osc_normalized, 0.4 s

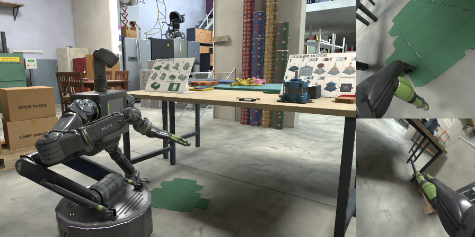R 439 -222 617, 15 11 -98, 80 57 18, 30, tips 56 104 74, 26 143 97, 4 153 102, -18 145 97, -40 123 85. L 27 438 28, -1 -21 -98, -15 -97 21, 96, tips 15 12 123, 21 -104 125, 4 -104 125, -13 -107 122, -28 -105 102. Base. Camera 800 -1259 968, -28 94 -18, 96 28 -1

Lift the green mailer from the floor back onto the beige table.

[0.000, 0.000, 0.000, 0.000, 0.000, 0.000, 0.38, 0.000, 0.000, 0.000, 0.000, 0.000, 0.000, 0.000, 0.000, 0.000, 0.000, 0.000, 0.000, 0.000, 0.000, 0.000, 0.014, 0.035, 0.075, 0.056, -0.010, 0.011, -1.00, 0.000, 0.000, 0.000, 0.000, 0.000, 0.000, 0.001, -0.013, 0.000, 0.000, 0.000, 0.000, 0.000, 0.000, 0.000, 0.000, 0.000, 0.000]
